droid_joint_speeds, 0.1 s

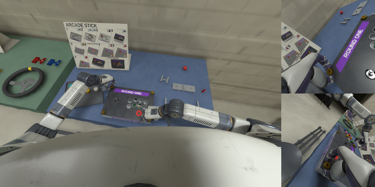R joints 15 48 -65 127 41 -51 -15, 272 -70 78, 1 -1 -100, 17 98 -1, 24, tips 15 28 124, 24 67 125, 6 67 126, -9 41 61, -22 40 55. L joints 17 35 -31 96 46 -57 -11, 530 195 78, -1 0 -100, -79 62 1, 23, tips 16 -28 124, 24 -67 125, 6 -66 124, -9 -41 59, -22 -39 53. Torso joints 775. Base. Head -3 62. Camera 114 -3 727, 47 -2 -88, -5 -100 0

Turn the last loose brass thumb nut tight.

[0.83, -0.31, -0.45, -0.55, 1.59, -0.69, -2.30, 0.74, 0.000, 0.000, 0.000, 0.000, 0.000, 0.000, 0.000, 0.000, 0.000, 0.000, 0.000, 0.000, 0.000, 0.000, 0.000, -0.35, -0.73, 0.29, 0.32, -2.07, -0.78, 2.07, 0.73, 0.000, 0.000, 0.000, 0.000, 0.000, 0.000, 0.000, -0.001, 0.010, 0.000, 0.010, -0.004, 0.000, 0.010, 0.004, 0.000, 0.000, 0.000, 0.00, 0.00, 0.00]
